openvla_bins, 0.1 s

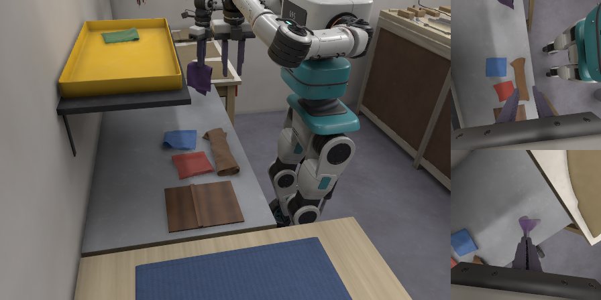R -109 -383 1568, -8 84 54, 52 -43 74, 2. L 22 -259 1170, -2 79 62, 98 -11 17, 36. Base. Camera 756, 1 -83 -56

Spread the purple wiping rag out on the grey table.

129 128 122 127 136 135 0 128 128 128 128 128 128 72 128 128 128
